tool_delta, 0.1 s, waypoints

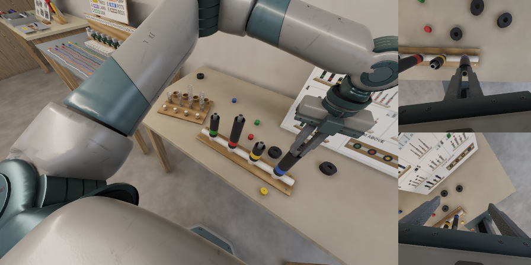R 565 151 240, 0 100 0, 9 0 -100, 128. L 299 376 245, 0 100 0, 88 0 -47, 16. Base. Camera 569, 0 77 64, 100 0 0

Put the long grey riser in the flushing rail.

R500500500499500499500 L500500500501500500519 B500500501
